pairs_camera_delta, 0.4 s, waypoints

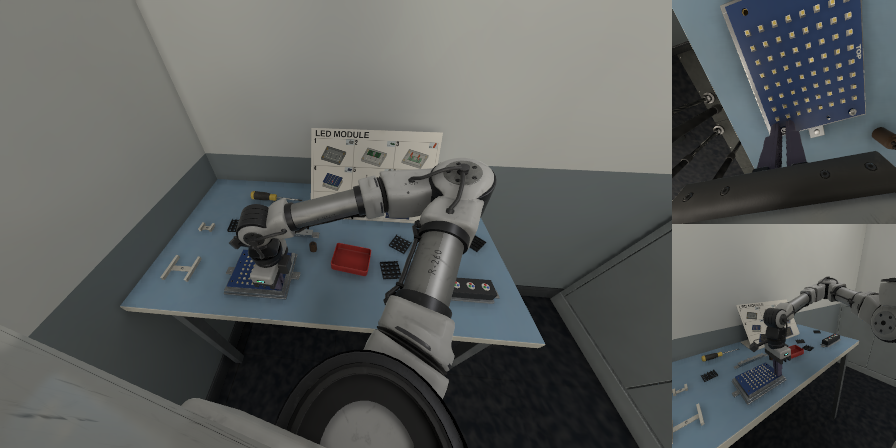R -153 155 596, 0 68 73, 14 -72 68, 8. Base. Camera 579, 0 -69 -72

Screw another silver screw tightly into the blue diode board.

position x=+0 y=+1 z=-1 rotation rx=+0.1 ry=+11.5 rz=+12.0 grip=-8 | base forward=+0 left=+0 turn_left=+0.0
